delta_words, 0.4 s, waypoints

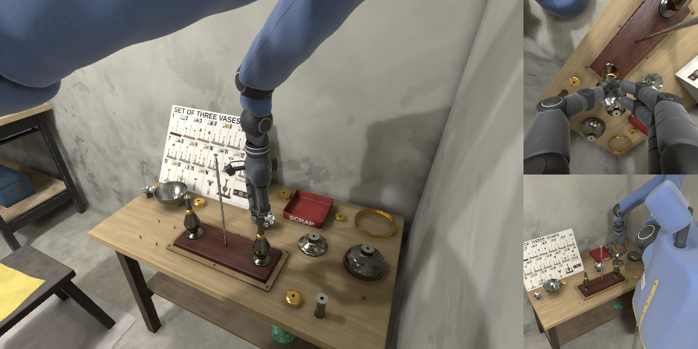R -18 530 649, 0 100 2, -21 -2 98, 26, tips 0 -23 173, 15 25 176, -15 26 176. Base. Camera 1493, -1 54 84, 100 2 0

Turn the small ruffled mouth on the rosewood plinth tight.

R down 7 near 1 cw 1 open 119t500436507i500563503m500563503 B500500500
